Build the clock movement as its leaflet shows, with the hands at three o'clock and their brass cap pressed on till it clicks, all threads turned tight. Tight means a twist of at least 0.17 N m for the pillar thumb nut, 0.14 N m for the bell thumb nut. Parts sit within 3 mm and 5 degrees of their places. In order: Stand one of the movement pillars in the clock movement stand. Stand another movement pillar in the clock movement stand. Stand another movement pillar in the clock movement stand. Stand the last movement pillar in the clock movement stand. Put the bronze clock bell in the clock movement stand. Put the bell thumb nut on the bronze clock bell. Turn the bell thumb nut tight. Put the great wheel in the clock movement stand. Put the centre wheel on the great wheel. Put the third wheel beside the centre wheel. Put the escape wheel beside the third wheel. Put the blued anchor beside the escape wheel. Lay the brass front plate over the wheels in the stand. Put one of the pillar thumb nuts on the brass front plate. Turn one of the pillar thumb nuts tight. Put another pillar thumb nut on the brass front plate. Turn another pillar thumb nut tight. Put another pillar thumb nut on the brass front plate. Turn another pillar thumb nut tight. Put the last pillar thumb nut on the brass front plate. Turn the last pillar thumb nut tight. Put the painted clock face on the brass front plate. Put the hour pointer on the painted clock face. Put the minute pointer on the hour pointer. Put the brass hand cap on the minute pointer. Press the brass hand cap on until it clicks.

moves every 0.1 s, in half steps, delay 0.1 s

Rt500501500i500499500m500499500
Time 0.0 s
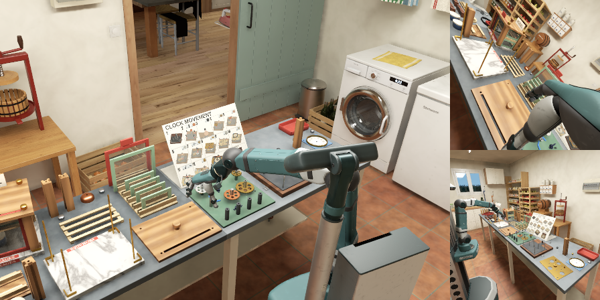C532 R486738552500600499415500552096t515488623i521606624m504606625e588670496

R509512513500504500500t500512501i500488501m500488500
R522530531500508500500t500511501i500487501
R537550552500514500500t500514501i500487501m500488500
R547564568500518500500t500513500i500488500m500488500
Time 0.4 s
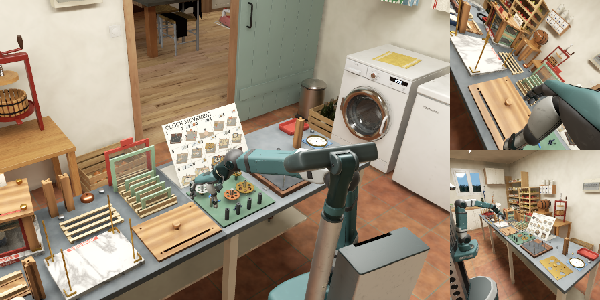C532 R489742556500600499417500555081t515498624i521594625m504596625e588670496

R555572578500520500500t500513500i500489500m500488500
R556574580502520501500t500512500i500490500m500488500
R558572581502520499500t500511500i500489500m500488500
R560574582501520498500t500510500i500488500m500488500
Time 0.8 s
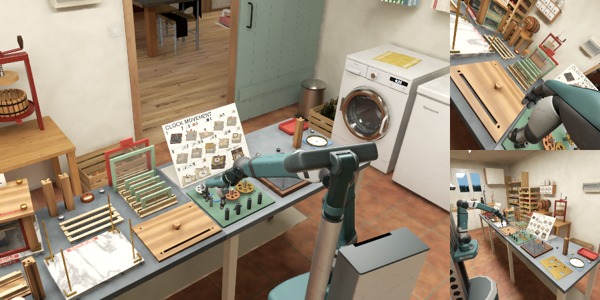C532 R499756571499600500425500567053t515513624i521581626m504582625e586671500

R553566575501518498500t500509500i500489500m500488500
R545554563502516501500t500508500m500495500
R532534542502510501500t500503500m500496500
R519516522t500499500m500499500
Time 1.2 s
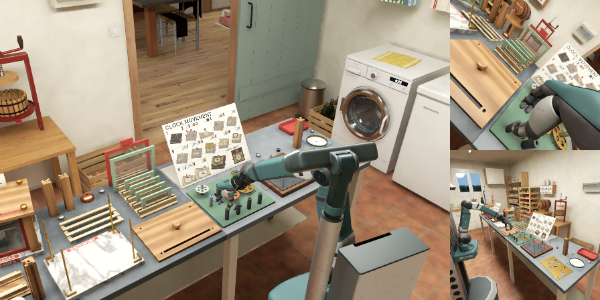C532 R508769584500600500434500575031t515524625i521569626m504570625e582672507

Rt500503499i500497499m500497499
Rt500502500i500500499m500499500
R502500501i500501500
hold
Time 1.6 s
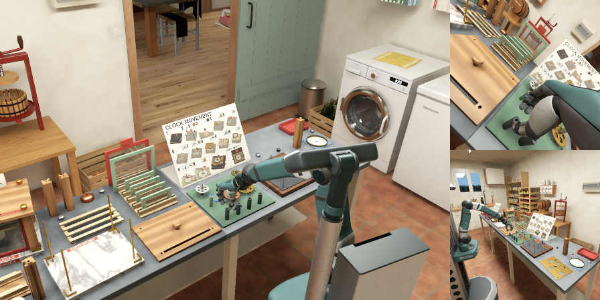C532 R510770586500600500435500576027t515525624i521567625m504568625e581673509

R502504501
R503518503500502500500
R505534505
R503542503
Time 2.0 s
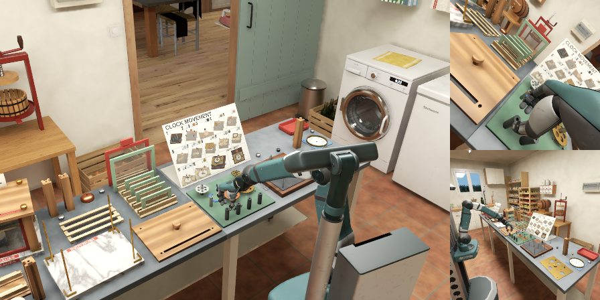C532 R510772586500600500435500576028t515525625i521569626m504568625e581673509

R501538502
R500524500
hold
hold
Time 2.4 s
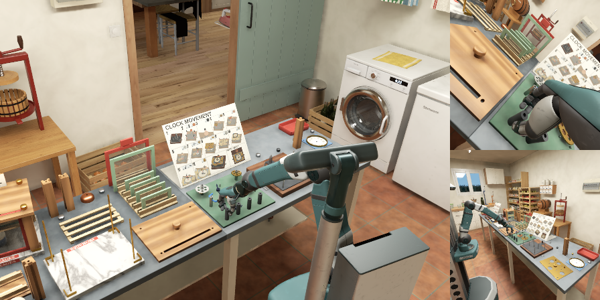C532 R510778587500600500435500576028t515525625i521569626m504568625e578674512

Rt500505500i500494500m500495500
hold
Rt500505500i500494500m500495500
Rt500505500i500494500m500494500
Rt500505500i500494500m500495500
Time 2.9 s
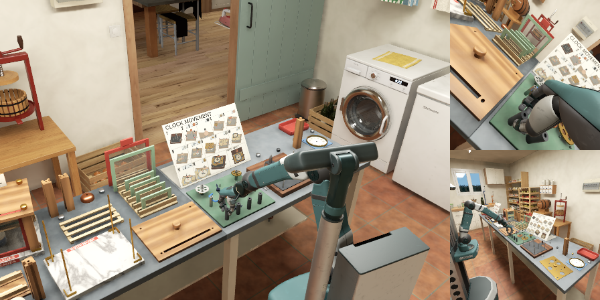C532 R511778586500600500435500576018t515530625i521563626m504563626e578674512

Rt500505500i500494500m500494500
Rt500500499i500493500m500497500
Rt500504499i500497499m500499499
Rt500509497i500496497m500498498
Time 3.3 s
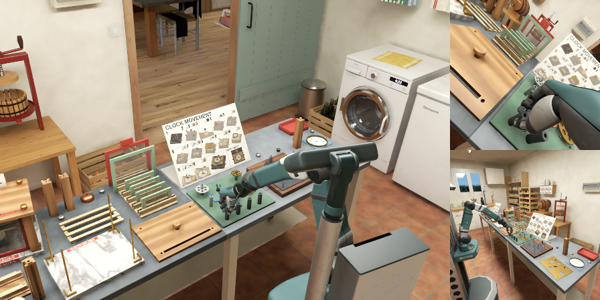C532 R510778586500600500435500576011t515532625i521558626m504559626e578674512

Rt501514496i499495497m500497498
Rt501512497
Rm500496498
hold
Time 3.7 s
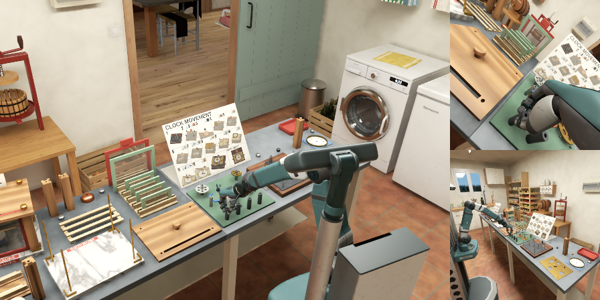C532 R510778586500600500435500576009t515534624i521557625m504559625e578674512

Ri500494498m501495498
hold
R502492501
R501468502
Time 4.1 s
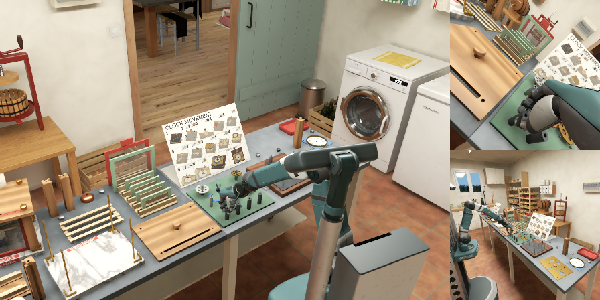C532 R510778586500600500435500576009t516534624i521557625m504559625e578674512

R506442510500502500500
R518430530500508500500
R530434554500512500500
R545446577500518500500
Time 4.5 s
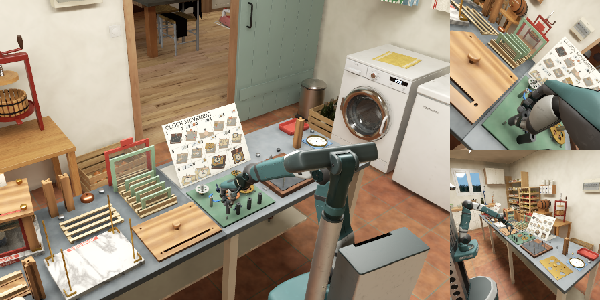C532 R512769589500600500437500578009t515534624i522557625m504559626e582673509

R553458592500520500500
R558474602500522500500
R562486605500522500500
R565490608502520501500
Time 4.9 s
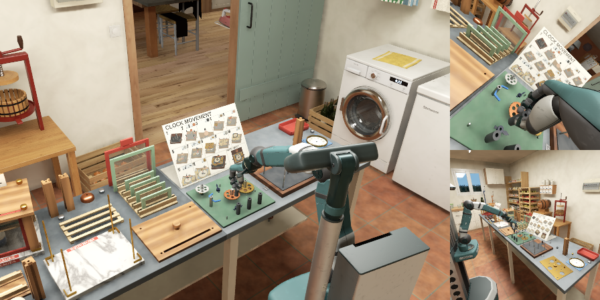C532 R521760606500600500448500586008t515534624i522557625m504559626e582674514

R565490608502520499500
R565490608502518499500
R564492605500518500500
R564492605500518500500
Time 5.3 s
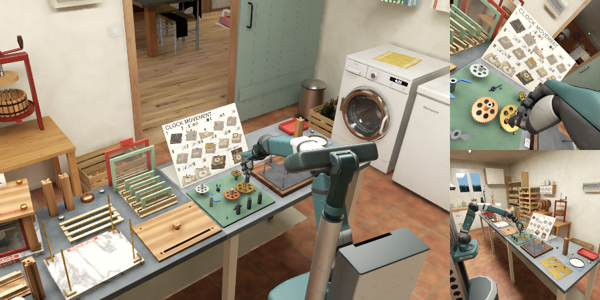C532 R534758628500600500461500592008t516534624i522557625m504559626e582678525

R566490606502516501500
R566490606502514499500
R561490600502514501500
R552492588502512501500
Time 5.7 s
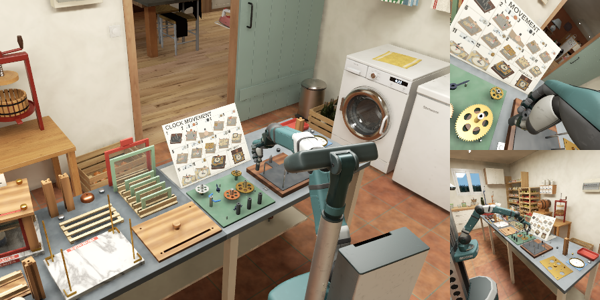C532 R546756649500600499472501596008t516535624i522557625m504559626e582686539

R541494568502510501500
R525496536
hold
hold
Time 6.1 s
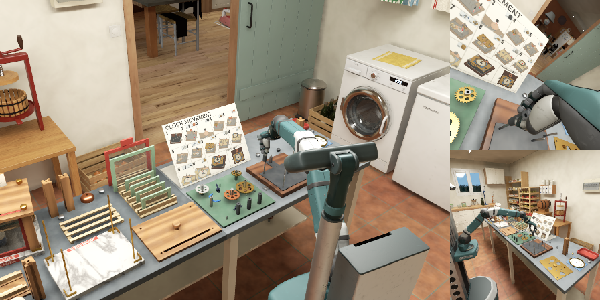C532 R554755663500600500479500598008t516535624i522557625m504559626e583694549

hold
R499504498503494497500
R497506495506490493500
R497508495504492495500
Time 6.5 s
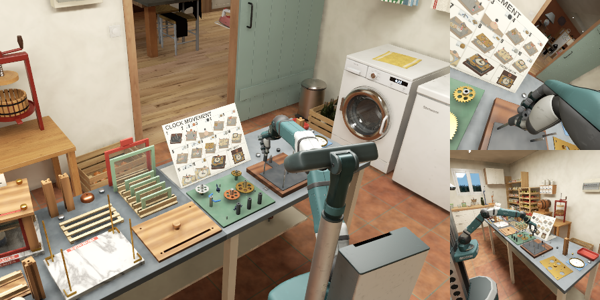C532 R554755663501600501477500597008t516535624i522557625m504559626e583694549

R501508498
R500510500
R500512500
hold
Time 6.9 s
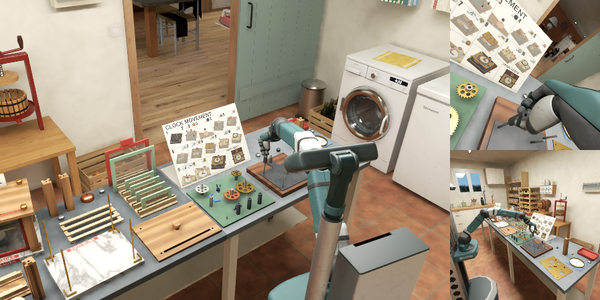C532 R554757662503600502474499596008t516535624i522557625m504559626e583693549

R500504500
hold
hold
R501518498
R501538498
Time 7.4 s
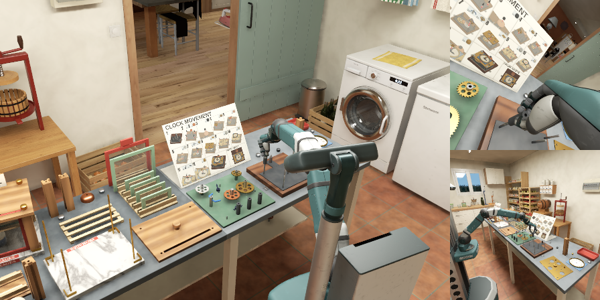C532 R554758662503600502474499596008t516535624i522557625m504559626e583693549

R500552500
R500556500
R500550500
R500540500t501507498i499496499m500496498
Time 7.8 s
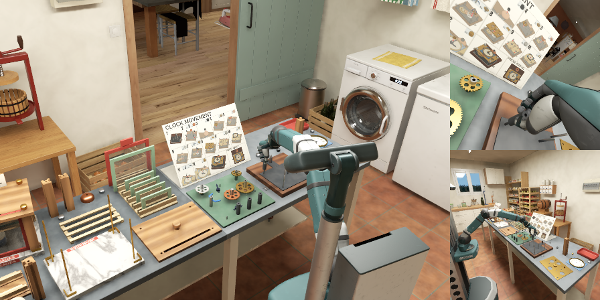C532 R554768662503600502474499596008t516535624i522557625m504559626e583695550

R500522500t500502499i500499499m500498499
Rt500499500i500501500m500501500
Rt500497500i500503500m500503500
Rt500495500i500505500m500505500
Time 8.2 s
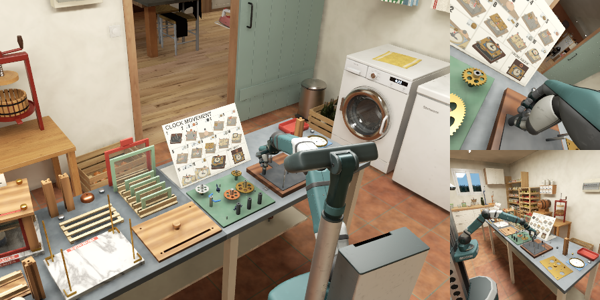C532 R554773662503600502474499596010t516533624i522558625m504560626e583696551

Rt500492500i500510500m500508500
Rt500494500i500508500m500506500
Rt500497500i500505500m500503500
hold
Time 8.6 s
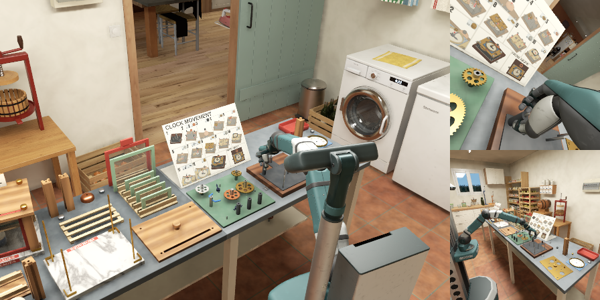C532 R554773662503600502474499596025t516527624i522566625m504567626e583696551

hold
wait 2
R500476500
R500450500
R500426500499502502500
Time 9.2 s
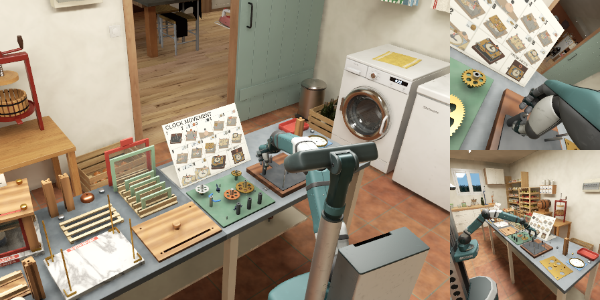C532 R554770662503600502474499596026t516526624i522567625m504568626e583696551

R500420500497504503500
R502428501497506503500
R502442501497506503500
R500468500
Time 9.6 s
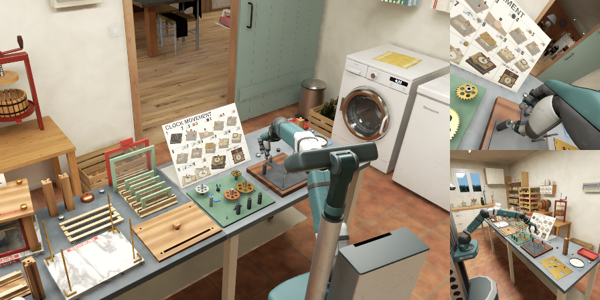C532 R554755662501600501477499597026t516526624i522567625m504568626e583693549

R500488500
hold
hold
B501500501
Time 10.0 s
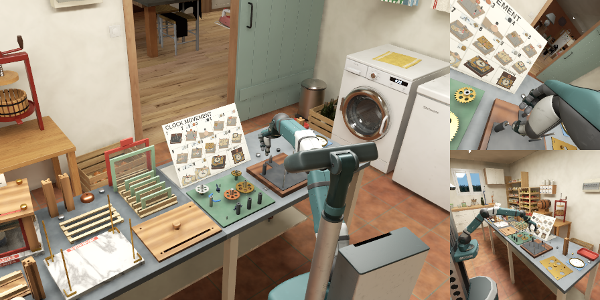C532 R554752662500600500478500597026t516526624i522567625m504568626e583693549

B508500511
B520500528
R496504501 B533501546
R495504503500500500500 B541502558
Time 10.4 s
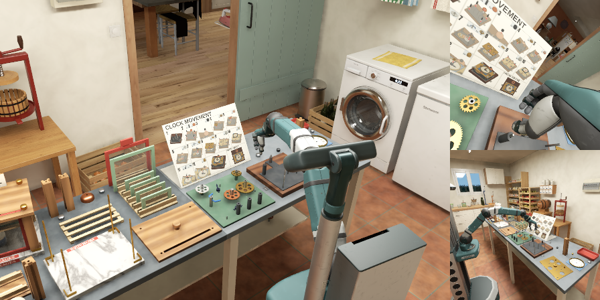C532 R543752664500600500473500596026t516526624i522567625m504568626e580693551

B543502561
R498498499 B539502555
R501500498 B529501541
B515501521
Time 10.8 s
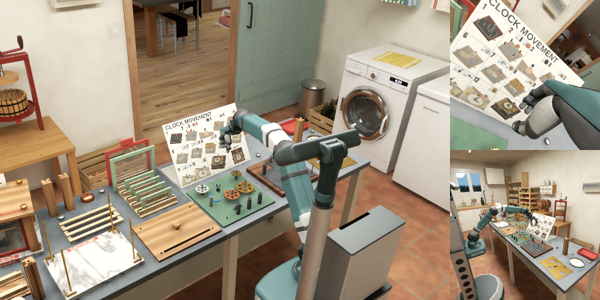C532 R505753667500600500458500591026t516526624i522567625m504568626e560693561

R505496498
R504498500
R502500501
hold
